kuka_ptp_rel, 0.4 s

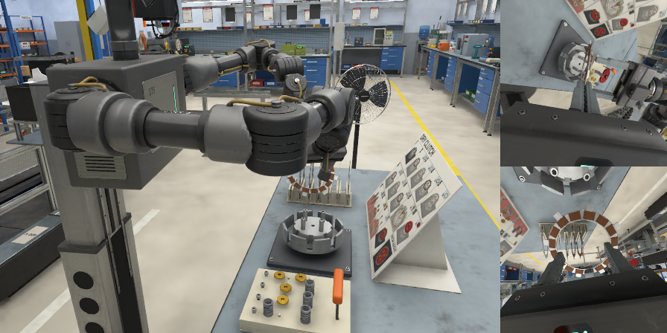R joints 88 14 -87 88 -53 21 64, 510 79 214, -20 68 -71, -96 -28 0, 74. L joints 104 52 -106 124 -37 5 2, 492 146 242, 21 -68 -71, 21 -68 71, 3. Torso joints 817. Base. Camera 493 -869 575, -15 92 -36, 99 15 -2

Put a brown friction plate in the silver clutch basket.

R: PTP_REL {A1 -0.97, A2 -1.30, A3 -0.38, A4 -0.78, A5 0.50, A6 -1.04, A7 -0.22}
L: PTP_REL {A1 -0.02, A2 0.02, A3 -0.01, A4 -0.05, A5 0.01, A6 0.04, A7 -0.05}
L: GRIP(0.0)
